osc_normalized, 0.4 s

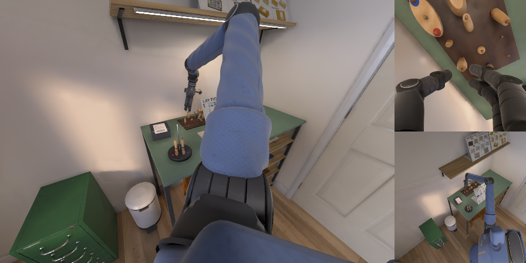R 466 -1037 106, 17 3 -98, -21 98 0, 32, tips 0 -28 176, 15 27 178, -15 27 178. Base. Head -72 32. Camera 81 -95 519, 26 -80 -54, -95 -31 0

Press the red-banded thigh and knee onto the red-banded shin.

[-0.003, 0.001, -0.188, 0.006, -0.011, 0.000, 0.57, 0.000, 0.000, 0.000, 0.000, 0.000, 0.000, 0.000, 0.000, 0.000, 0.000, 0.000, 0.000, 0.000, 0.000]
